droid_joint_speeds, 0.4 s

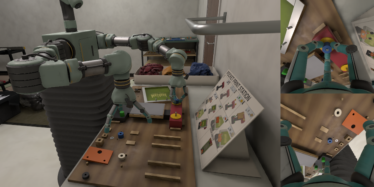R joints 91 68 -93 117 -125 106 15, 415 -355 142, 0 0 -100, -100 -1 0, 142, tips 0 -97 137, 84 48 137, -84 48 137. L joints 91 -3 -111 47 -101 89 16, 611 -13 83, 0 0 -100, 99 -10 0, 23, tips 0 18 146, 17 -10 146, -18 -9 146. Torso joints 329. Base. Camera 623 -947 521, -21 90 -39, 98 21 -6

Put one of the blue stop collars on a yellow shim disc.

[0.00, 0.00, 0.00, 0.00, 0.00, 0.00, 0.00, 0.00, 0.000, 0.000, 0.000, 0.000, 0.000, 0.000, 0.000, 0.000, 0.000, 0.00, 0.00, 0.00, 0.00, 0.00, 0.00, 0.00, 0.74, 0.000, 0.024, 0.001, 0.016, -0.010, 0.000, -0.015, -0.008, 0.000, 0.000, 0.000, 0.000, 0.000]
